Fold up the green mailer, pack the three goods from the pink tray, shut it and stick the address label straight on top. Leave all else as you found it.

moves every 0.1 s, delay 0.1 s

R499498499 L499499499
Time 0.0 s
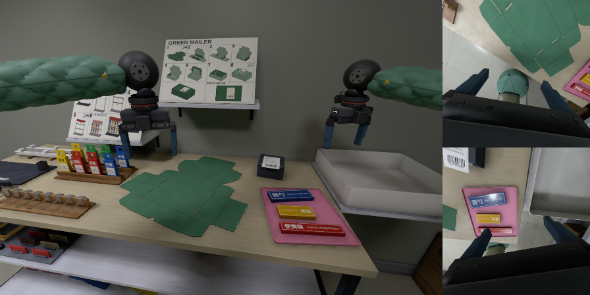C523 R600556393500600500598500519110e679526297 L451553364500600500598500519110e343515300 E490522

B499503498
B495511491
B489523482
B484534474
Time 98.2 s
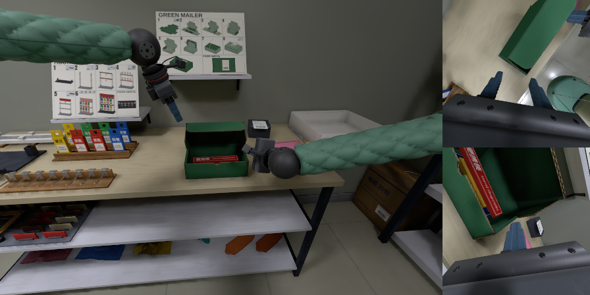C529 R525587405468534589507408538000e658525326 L462550399521595523542512410056e354491305 E495529

R496509503501496491500e492499508 L544502509478524516500e581501558
R498507499e495505507 L547508510485516511500e574507549
R499507498e496507506 L552518511494507505500e561512538
R499504498 L539517508e540512526
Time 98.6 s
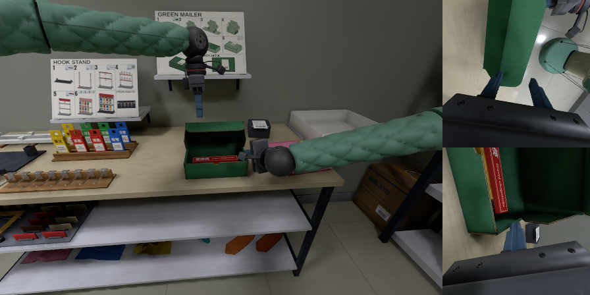C529 R523591407468538587487407535000e654524328 L482552403502599488511487401056e384490327 E495529

R499502498 L516508503e519508513
hold
hold
L499498500
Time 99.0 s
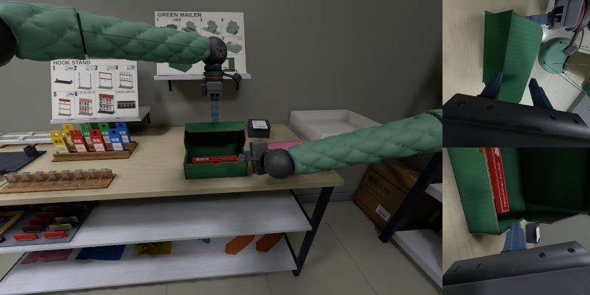C529 R523592407468537587487407534000e654525329 L492557406501599487509487401056e393491333 E495529

hold
R500499498 L500500500
R500492498 L500503501
R500487498 L500504502500500499500
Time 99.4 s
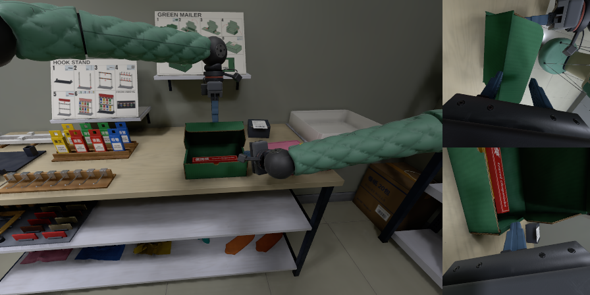C529 R523592407467537587487407534000e654525329 L492557406501599487510487401056e394491333 E495529

R500493498 L500502501
R499503499 L499504499501500500500
R499508499 L500514497504500500500
R499507499 L500525494509499500503e496505501
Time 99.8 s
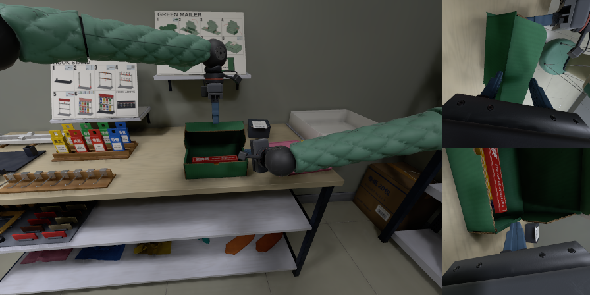C529 R523590407468537587487407535000e654524328 L492558407502599487509487401056e394493333 E495529

R499504499 L499529491517499501500e492496495
L500527490522500502504e493490491
L500527492521500502500
L499526496516500501500
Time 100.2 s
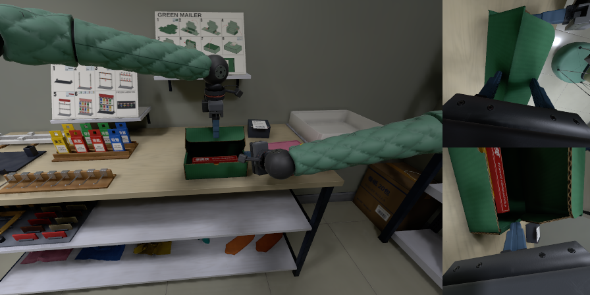C529 R523592407468537587487407534000e654526329 L493570404499600509510509401060e390490330 E495529

L499523499515500501500
L499521499515500501494e506496500
L499522499515500501500
L499517500514500501496
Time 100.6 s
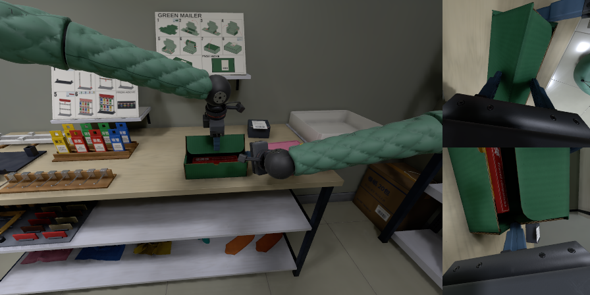C529 R523592407467537587487407534000e654526329 L493580404497594533510533406057e390486328 E495529

L499514499513500501500
L499512497509500501500
L500510496501500500500
R501499499 L499509494491500499522e501511508
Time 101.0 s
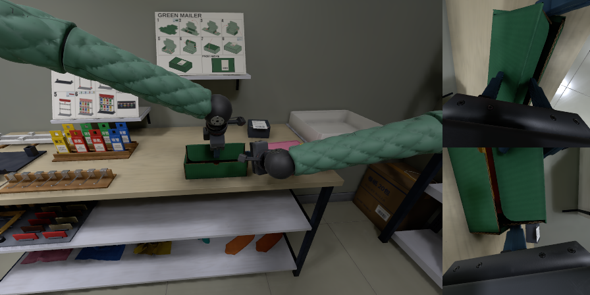C529 R523592407467536587487407534000e654526329 L493586403495587550509550414054e392484328 E495529

R506491500 L499508489478499498500
R515478503500502500540 L500507484470500498500
R526461510502507500500 L501506487472501497500
R532455521503511500500 L501507491478501497500e501530518
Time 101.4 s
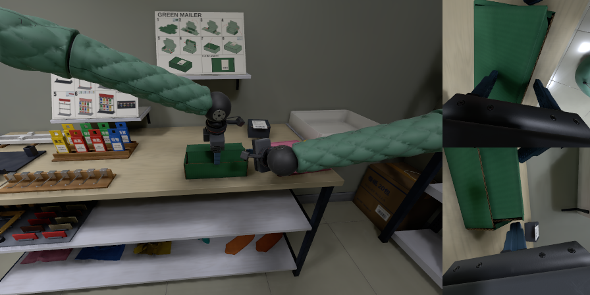C529 R526588408468537587487407535000e657524326 L493590399497596526510527404076e390490330 E495529

R532465541504513500500 L500508494483500498500
R527483557504514500500 L500509497488500499500
R522496565504514500500e478503526 L499510499
R520501568504514501500e474504530 L499508500
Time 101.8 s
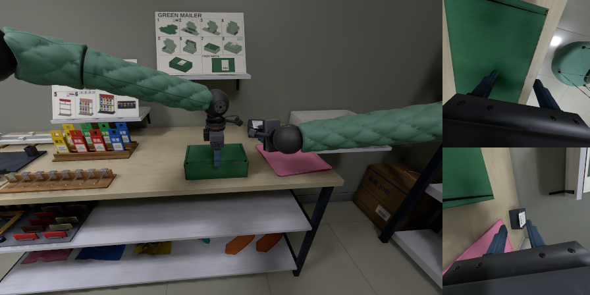C529 R539575424484532593494405532040e658521324 L494593397500600503510503401076e389498335 E495529

R519505566504513501500e471507532 L499503499499500500500
R518514563504512500500e469513534 L496497500499500500460
R514530558503509500500e469521535 L486479502498500500460
R509537546502505500500e474525530 L472463506499500500460
